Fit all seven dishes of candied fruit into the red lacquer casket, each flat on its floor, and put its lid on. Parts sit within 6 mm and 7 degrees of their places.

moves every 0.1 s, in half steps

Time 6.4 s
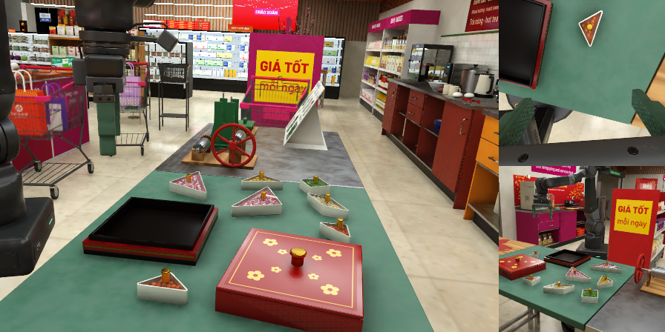C517 R447540396500600500525500403110e376453448

R499498502
R499498502 B502503495
B507512482
B514525465
B521536450
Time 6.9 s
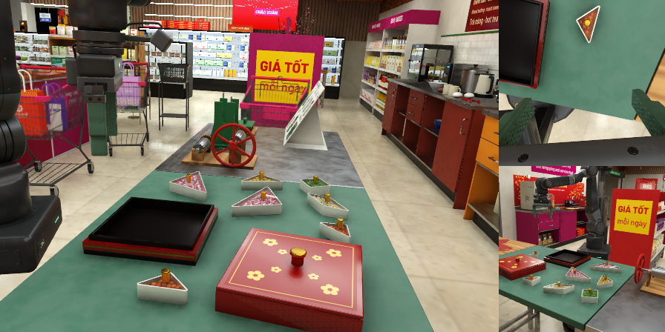C517 R444540396500600500518500402110e377453452

B525543439
B528546433
B528545432
B527542437
B522536446
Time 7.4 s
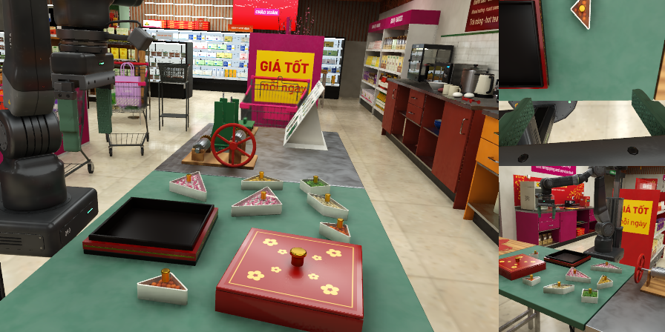C517 R438540399500600500495500400110e384453468

B516527460
B509516477
hold
hold
hold
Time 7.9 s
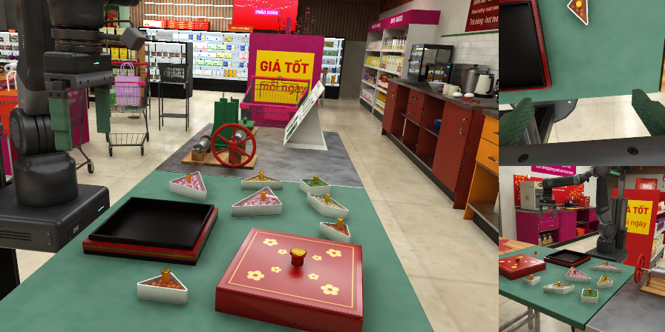C517 R436540399500600500489500401110e388453473

hold
hold
R505498510500500500460
R512498516500500500460
R522500530500500500460
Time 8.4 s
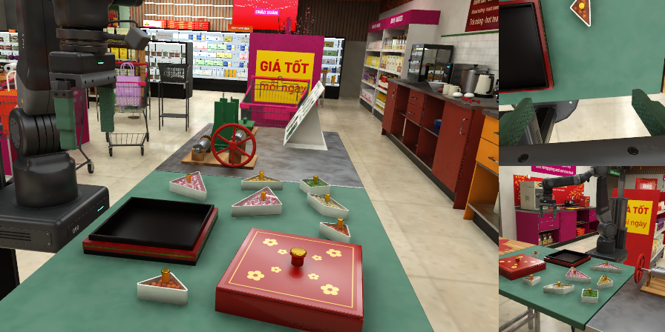C517 R438540401500600500489500401110e388453474

R531500543500498500500
R544498557500498500460
R551498565500498500460
R554500570500498500467
R556500571
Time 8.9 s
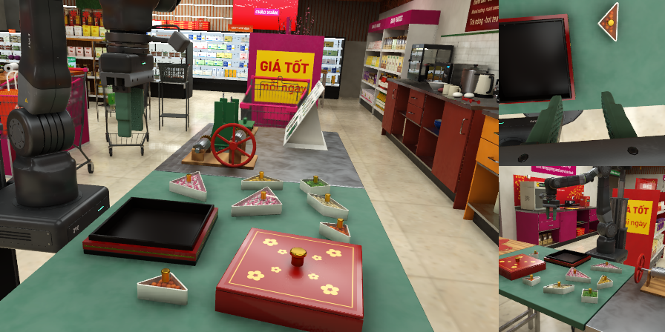C517 R450540417499600500491500400037e388452479

R556498571501498498500
R554498570
R554500570
R554502570500498500500
R555506569
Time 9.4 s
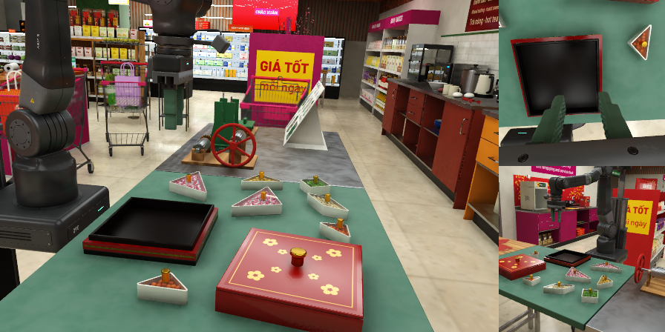C517 R465540436499600499492499400037e391452483

R555514569
R557530569501498498500
R554544570
R554554570502498501500
R555562569502498501500
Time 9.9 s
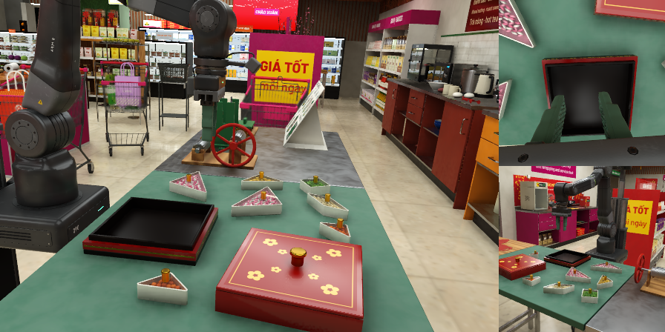C517 R480551455499600500493500400037e400454485

R555566569501498498500
R554566570501498498500
R552564570
R555564569501498498500
R555564569501498498500
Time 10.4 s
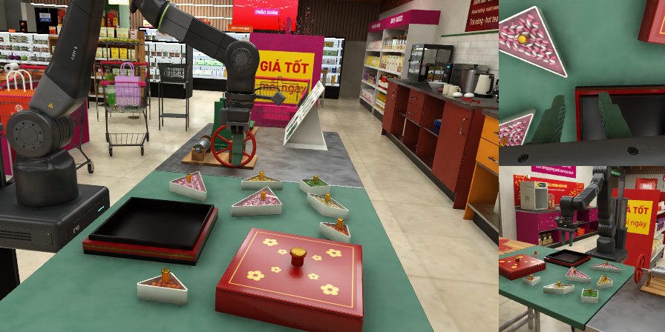C517 R496569473500600500495500400037e417460490

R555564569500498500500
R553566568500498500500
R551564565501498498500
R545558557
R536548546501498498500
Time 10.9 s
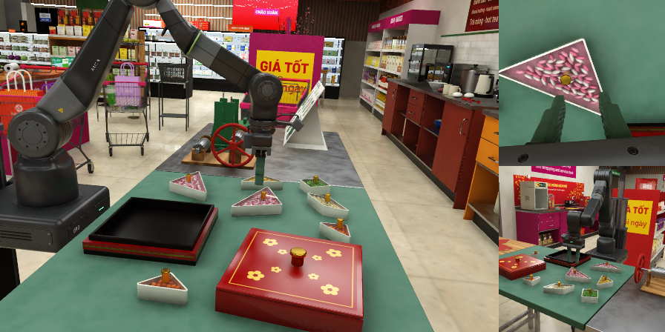C517 R509586490500600499497499400037e434471498

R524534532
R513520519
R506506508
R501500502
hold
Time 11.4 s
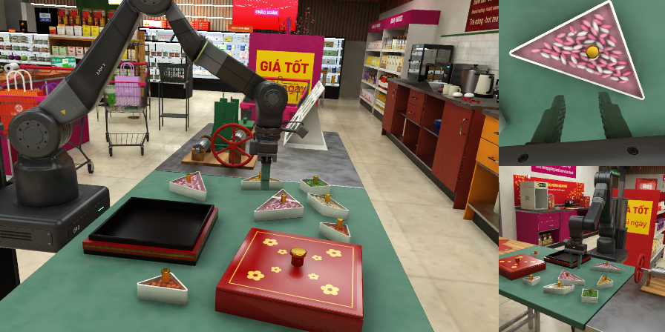C517 R512590494500600499497499400037e439475500

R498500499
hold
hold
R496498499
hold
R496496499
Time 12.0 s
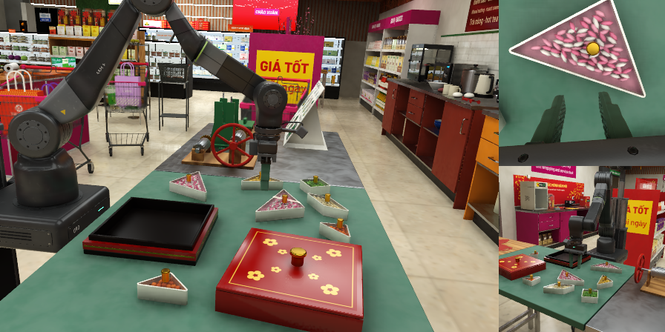C517 R512590494500600500497500400037e439475500

hold
hold
hold
R503498497
R510498495
R524500490
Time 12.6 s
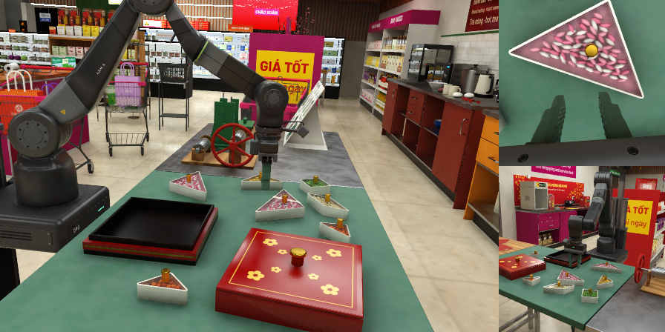C517 R513590493500600500497500400037e439475500

R537500488
R546498485
R547498483
R536498486
R523498492
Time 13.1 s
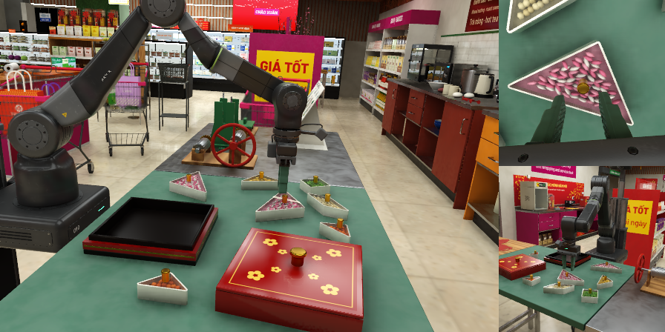C517 R524590490500600500497500400037e446481498

R509498497
hold
hold
R498504499
R500512500
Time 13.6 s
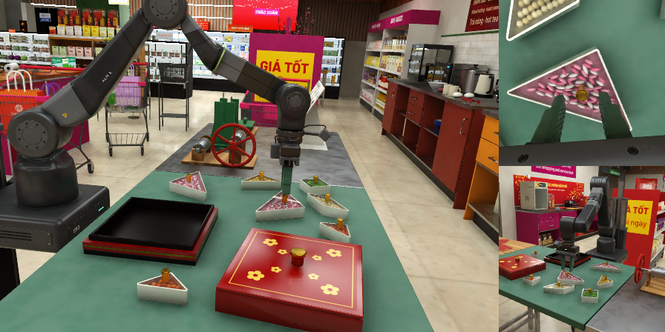C517 R526591489500600500497500400037e447482498

R498526499
R498534499502500501500
R498530499
R498518499500500500500
R498506499
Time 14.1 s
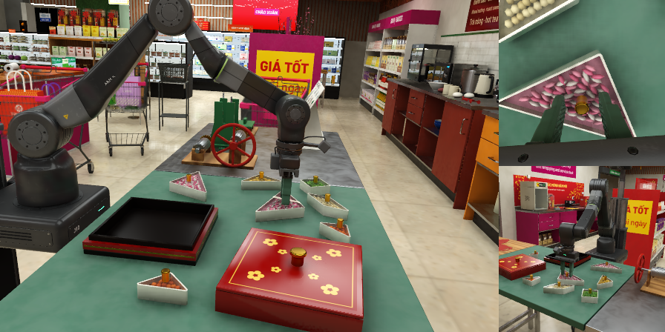C517 R526597489500600500497500400037e450485498

hold
R498500499
R498498499500500500463
R498498499
hold
hold
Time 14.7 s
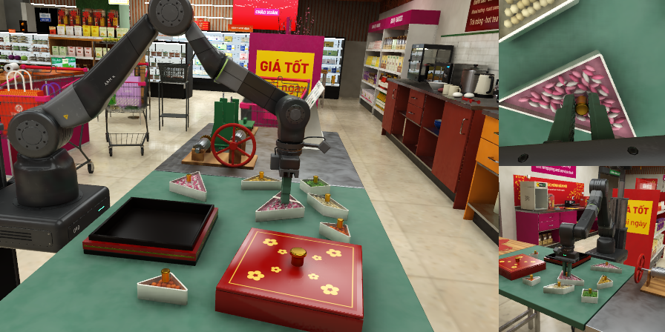C517 R526597489500600500497500400014e451485498

hold
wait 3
R494484498
R490464497500504500500
R477432493501512498500
R458410485500520500500
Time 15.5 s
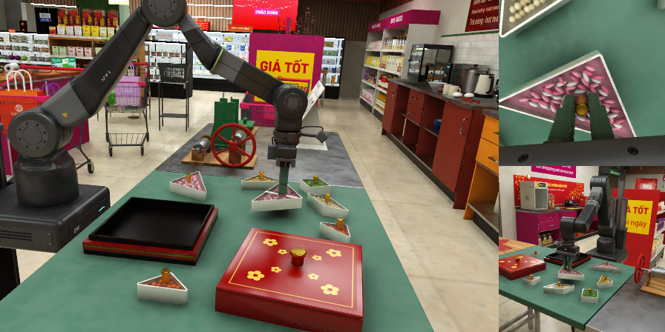C517 R523588488500600500491500400014e446481498

R436398477500530500500
R417406471500540500500
R400430466500548500500
R390456463500552500500
R386480462499554502500
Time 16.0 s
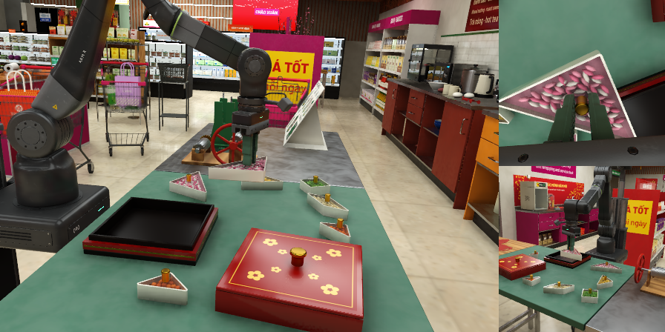C517 R498570480501600500452500412014e423463493

R386492462499554502500
R386498462499554502500
R386498462500556500500
R388498462500554500500
R394498464500550500500
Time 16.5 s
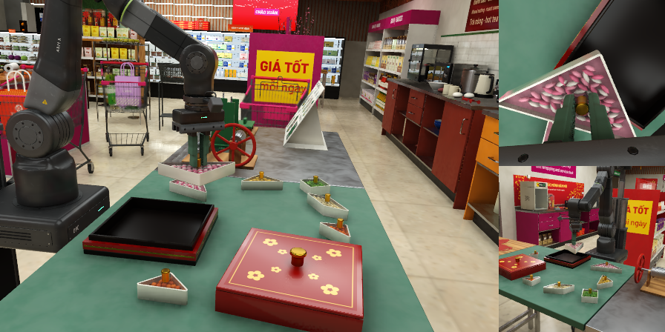C517 R468570469500600500416500446014e401454490

R409496469500544500500
R426496476500536500500
R448498485501524502500
R469498491501514502500
R487498496
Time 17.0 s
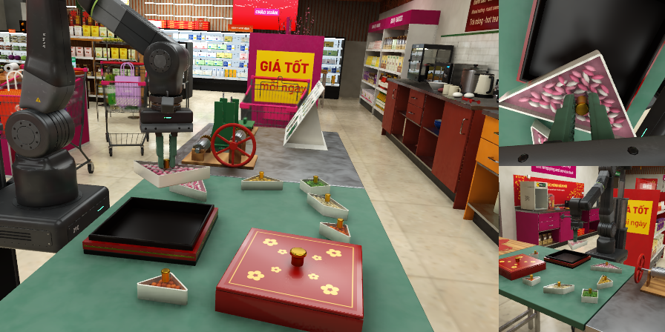C517 R454570464500600500405500469014e388451489

R496498499
hold
hold
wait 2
R501498502
hold
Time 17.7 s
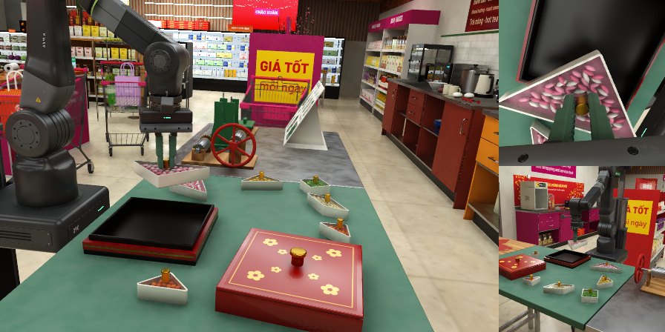C517 R454570465500600500405500468014e388451489

hold
hold
R498506501500502500500
R497518503
R497530503
R499536502
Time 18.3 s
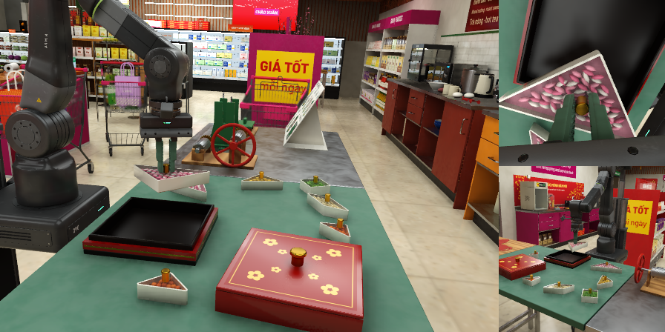C517 R454574465499600500405500469014e391452489

R499540502
R499540502
R498540501
R498538499
R498534499
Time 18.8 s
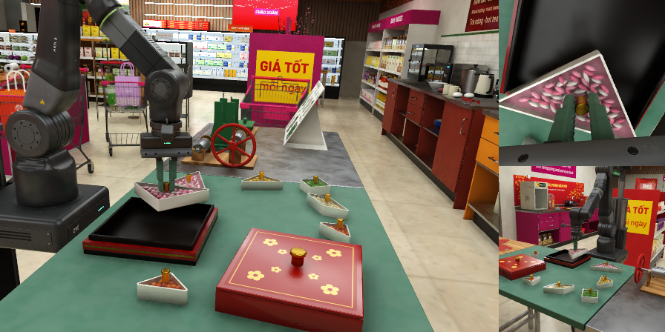C517 R454585465499600500405500469014e400454488

R498532499
R499528502
R499524504
R498518506
R499514504
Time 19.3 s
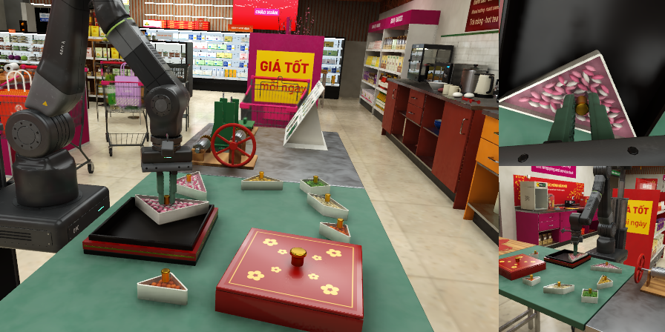C517 R454593466499600500405500469014e408457487

R499510502
R499508502501500498523
hold
R499500502500500500500
hold
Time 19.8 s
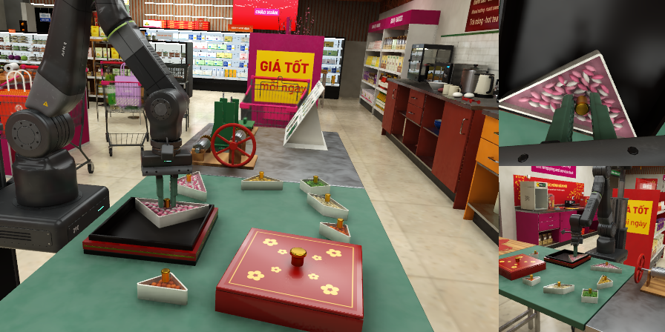C517 R454595466500600500405500469028e410457487

R498500501
hold
hold
hold
R500484500
